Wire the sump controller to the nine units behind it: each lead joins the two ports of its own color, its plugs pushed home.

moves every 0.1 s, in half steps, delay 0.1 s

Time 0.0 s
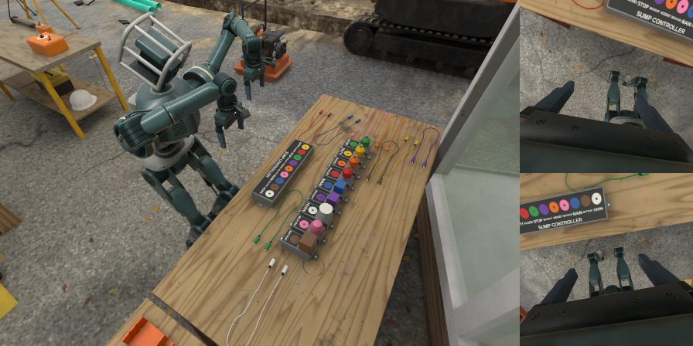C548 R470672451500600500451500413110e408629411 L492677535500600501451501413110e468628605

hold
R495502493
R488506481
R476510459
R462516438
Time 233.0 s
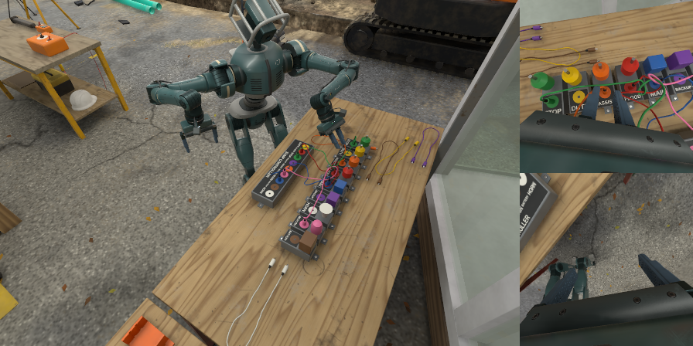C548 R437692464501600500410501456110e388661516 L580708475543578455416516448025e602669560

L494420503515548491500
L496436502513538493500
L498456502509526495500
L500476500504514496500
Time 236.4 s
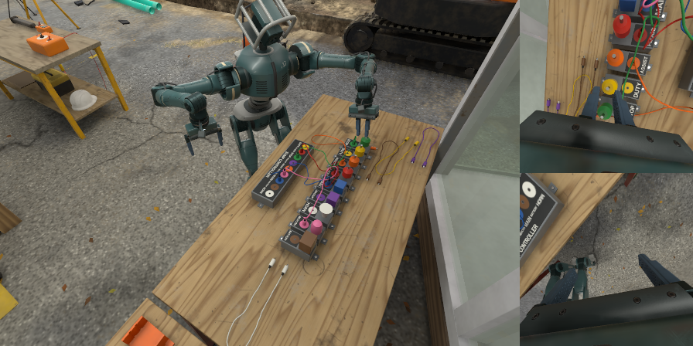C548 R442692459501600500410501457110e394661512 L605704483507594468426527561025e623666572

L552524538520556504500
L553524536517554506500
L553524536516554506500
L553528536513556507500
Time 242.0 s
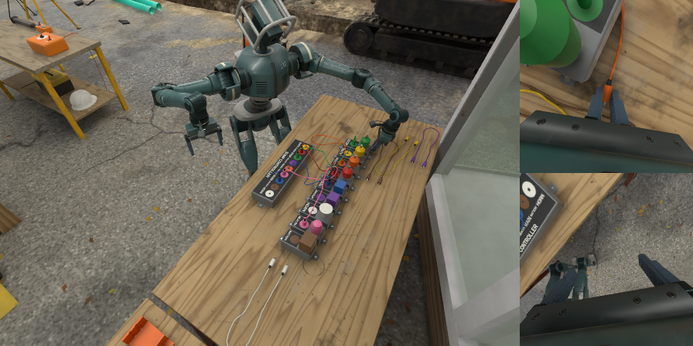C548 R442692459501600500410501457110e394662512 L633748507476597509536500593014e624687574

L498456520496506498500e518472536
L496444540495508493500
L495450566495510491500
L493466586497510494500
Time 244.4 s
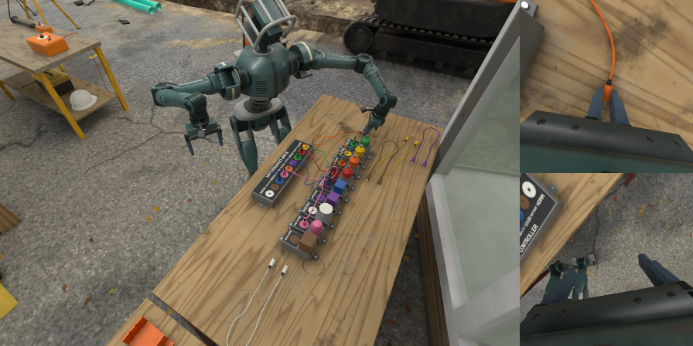C548 R442692459501600500410501457110e394661512 L630748536475596509534500594014e633685606

hold
hold
L500498500
L502490498500502496500
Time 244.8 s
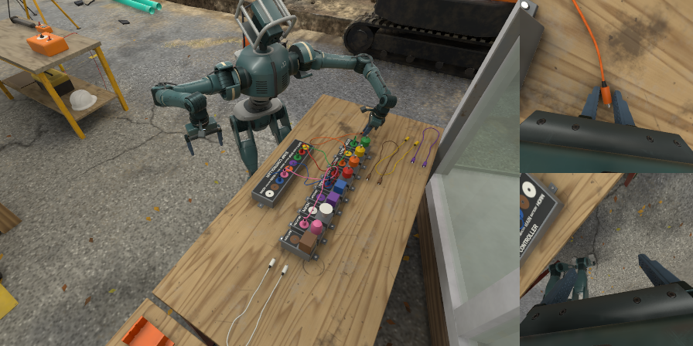C548 R442692459501600500410501457110e394661512 L630748536475596509534500594025e633685606

L504478498499504492500
L504460498494508481500
L506442499491514471500
L506432499488518461500
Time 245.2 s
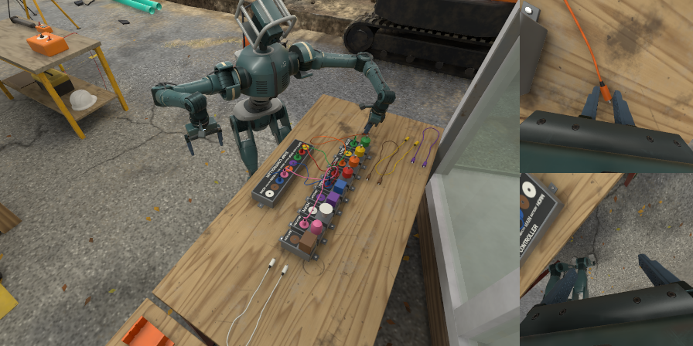C548 R442692459501600500410501457110e394661512 L631742536485599507538499592025e633683608

L506432497487518454500
L504436498484518456500
L504442498486514462500
L504458498489510473500
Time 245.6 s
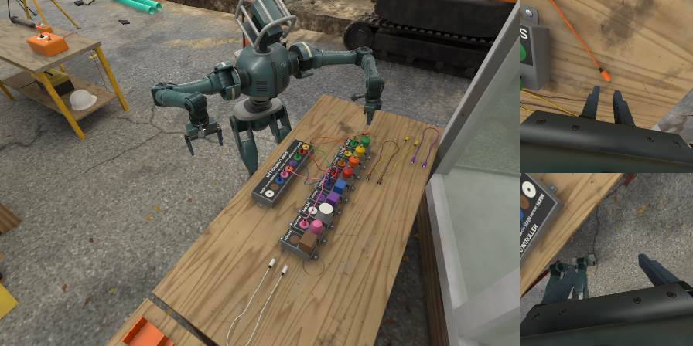C548 R442692459501600500410501457110e394661512 L632727535518598495549495587025e633678613

L502474498494506483500
L500488500497502492500
hold
hold
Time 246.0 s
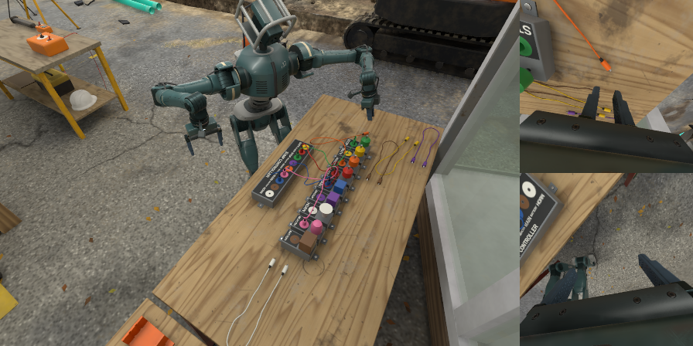C548 R442692459501600500410501457110e394661512 L633721535528595490552494585025e633677615

hold
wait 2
B500496504
B499490510
B498483517
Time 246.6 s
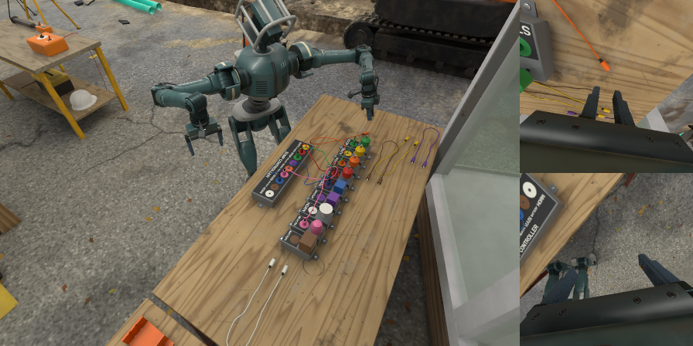C548 R442692458501600500410501456110e394661511 L633722536528595490551494586025e633677615

B497477522
B496472527
B496469531
B496467533
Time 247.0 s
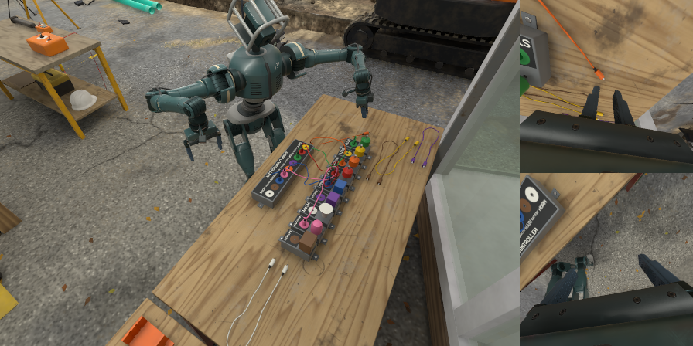C548 R442692451501600500413501450110e391661502 L626722542529595492545494589025e622677621

B497466534
B497466534
B497467533
B496471529
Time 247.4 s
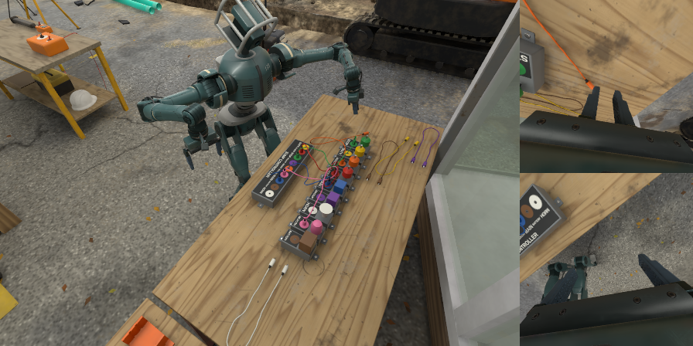C548 R443692441501600500419501441110e387661486 L617722550530595495535494593025e605677628

B497475525
B498480520
B498486514
B499493507
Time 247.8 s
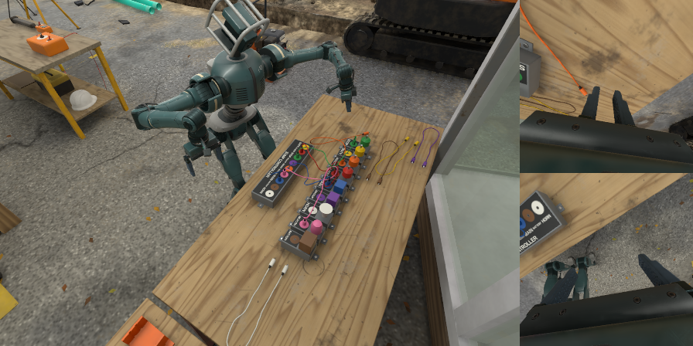C548 R445692433501600500423501436110e385661473 L610721555530595497529494596025e592677633

hold
hold
hold
hold
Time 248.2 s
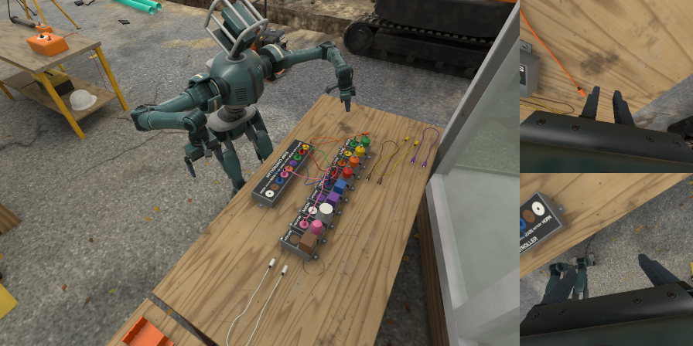C548 R445692433501600500424501435110e385661472 L610722556530595497528494596025e590677633

L502494496499500494500
L509488491495502485500
L516488478491504473500
L526494466488504461500
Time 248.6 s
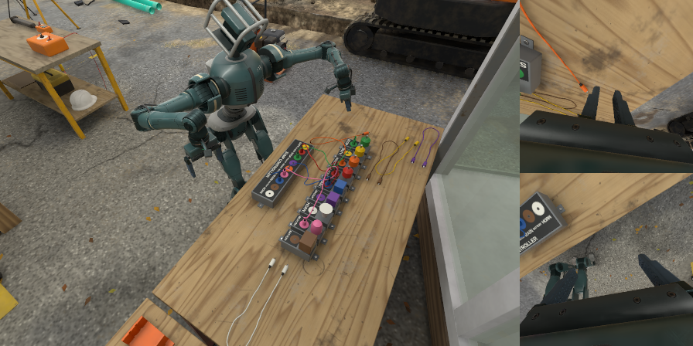C548 R445692433501600500424501435110e385661472 L611720554537593495528494596025e590677633

L533518457485504454500
L535542451481504452500
L530562459480504458500
L523568468485506468500
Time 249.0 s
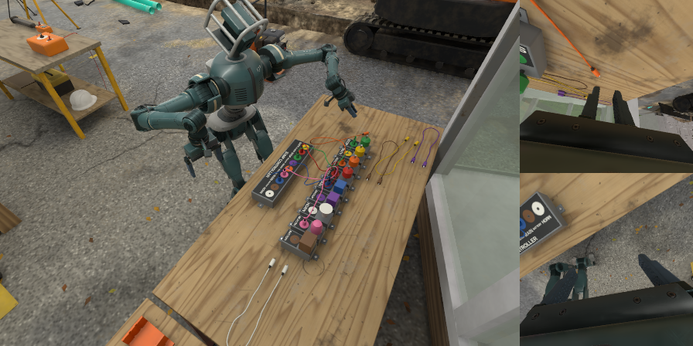C548 R445692433501600500424501435110e385661472 L617724546562577484530496595025e590680631

L514554481490504481500
L507532491495502489500
L502514498
L500506500
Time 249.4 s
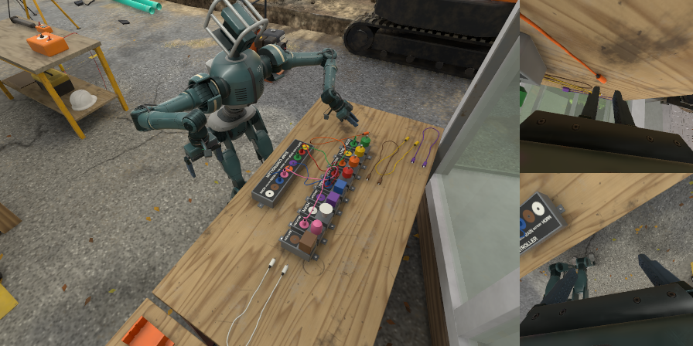C548 R445692433501600500424501435110e385661472 L620735541573564476532500595025e591685629

hold
hold
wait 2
L500482500498498500507
L500464498496494498500
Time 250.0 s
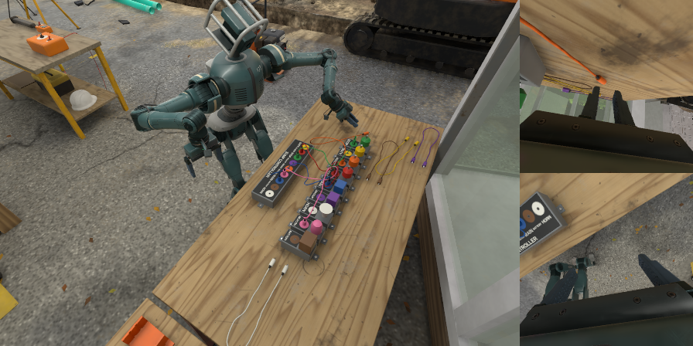C548 R445692433501600500424501435110e385661472 L619735541573564476532500595025e591686628

L499444490497486494500
L498436482495478493500
L497458472496466496500e515494429
L497496468498460500500
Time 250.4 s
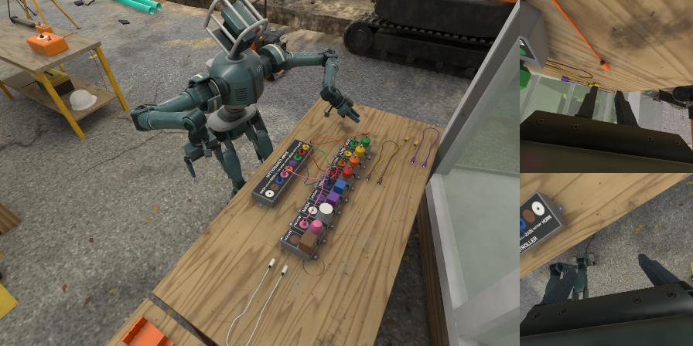C548 R445692433501600500424501435110e385661472 L619725539577561481523502597032e592684624

L495534469502460502500
L494556477505466507500
L497550488505478507500
L499532494502490504500
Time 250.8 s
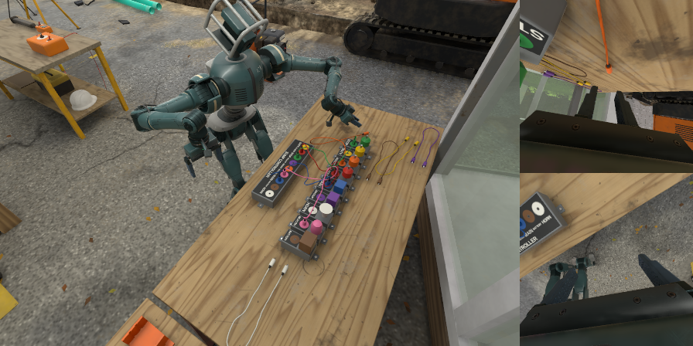C548 R445692433501600500424501435110e385661472 L619730533577563504494501600032e593687605

L500516498
L500506500500500500500
hold
hold
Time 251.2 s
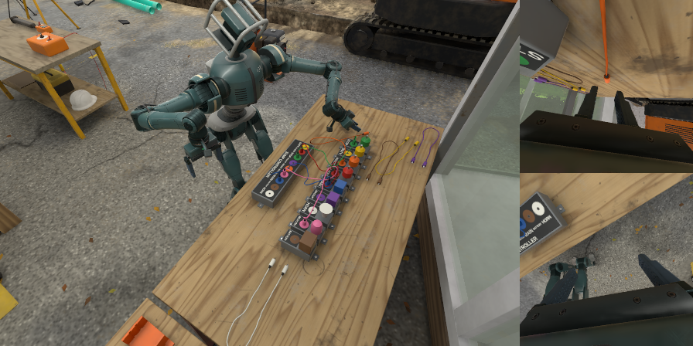C548 R445692433501600500424501435110e385661472 L619734532576565508489500599032e593690602

L510506501
L524514502
L542528506
L551536509
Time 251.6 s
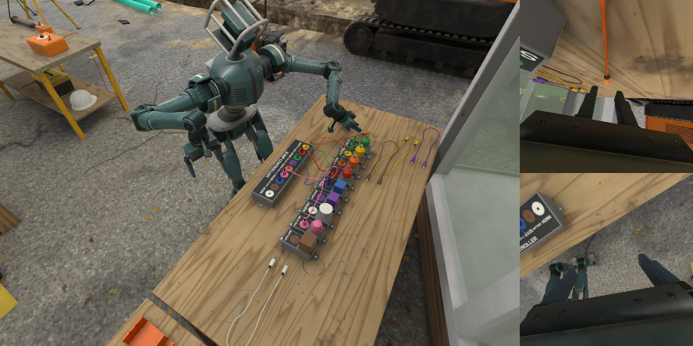C548 R445692433501600500424501435110e385661472 L620735532576564508490500599032e593690602

L549540509
L540536506
L524526504
L512518503
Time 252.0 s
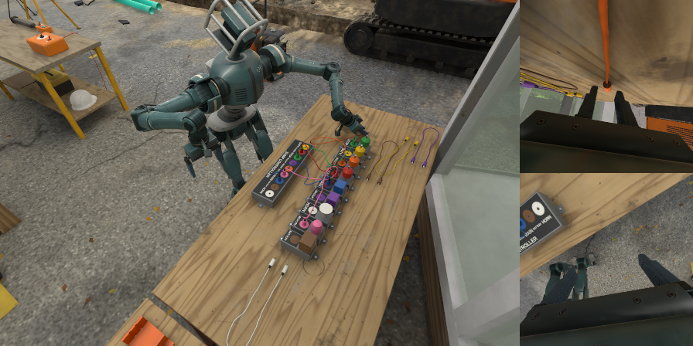C548 R445692433501600500424501435110e385661472 L631744534576564508490500599032e592692604

L504508500
hold
hold
L500502500500498500468
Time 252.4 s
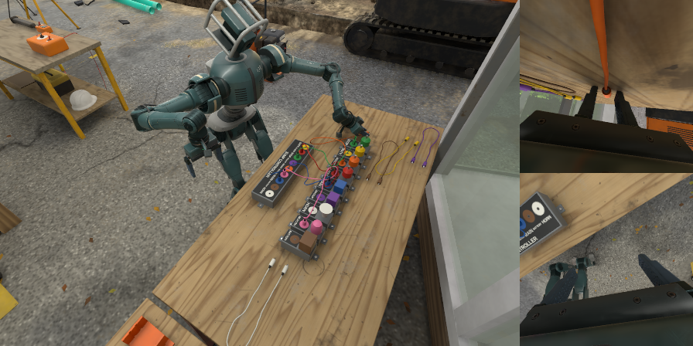C548 R445692433501600500424501435110e385661472 L633746534576564508490500599032e592693604

L500504500
hold
hold
hold
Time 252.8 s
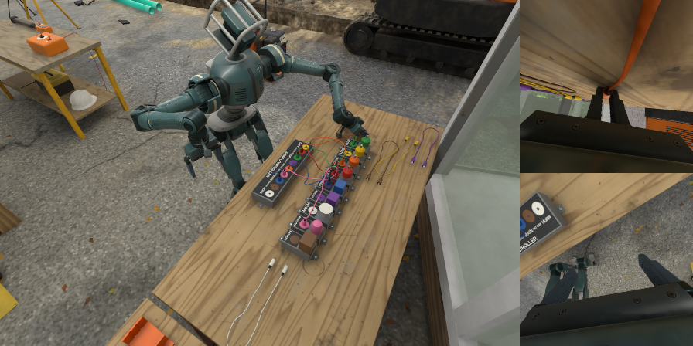C548 R445692433501600500424501435110e385661472 L633746534576564508489500599014e592693603

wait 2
L500486502498500500500
L498466502492498497500
L496432502483496492500
L489406505471496489500
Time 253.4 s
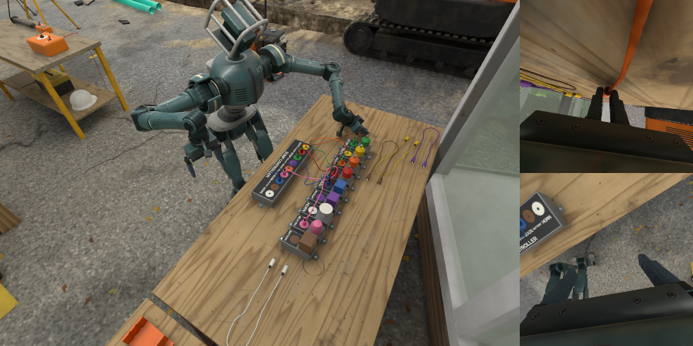C548 R445692433501600500424501435110e385661472 L632743534577564507488503599013e592692605

L483388510459494488500e504462557
L476380516451490487500
L468384517447490487500
L460396518447490489500
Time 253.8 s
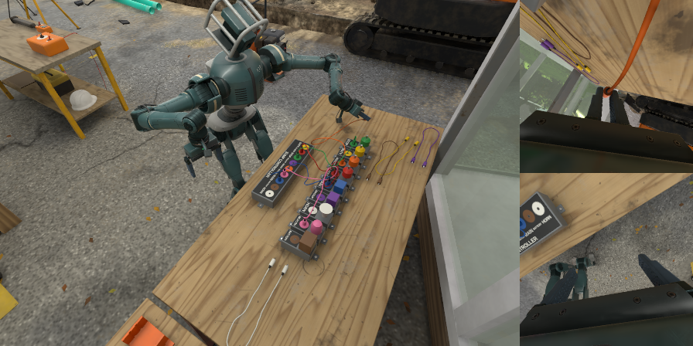C548 R445692433501600500424501435110e385661472 L629720536582557493485532593013e593685616

L442428518452492497500
L422462516455494505500
L403496504460496516500
L391518489462498522500
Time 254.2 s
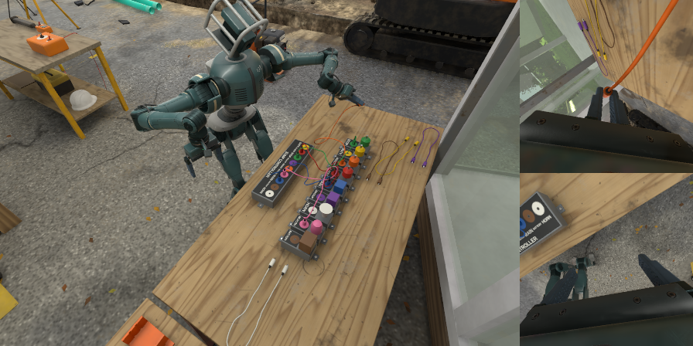C548 R445692433501600500424501435110e385661472 L616703540584550478481565574013e592683626

L394522459459498526500
L404518432457500530500e507522436
L413510405457500532500e509520416
L419504389456500534500
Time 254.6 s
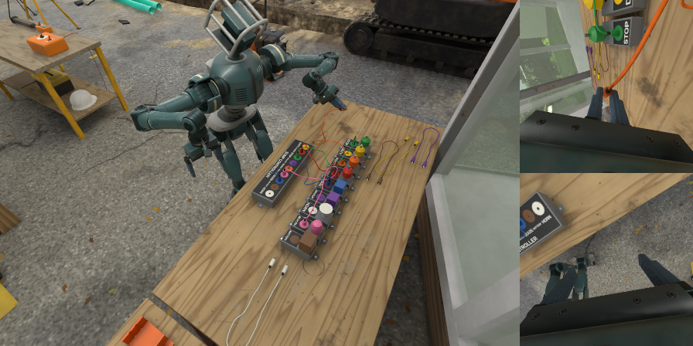C548 R445692433501600500424501435110e385661472 L596706535575556464468578554013e593687619

L422500383456498536500
L423500386458494538500
L421500385462490538500
L421500385466486541500
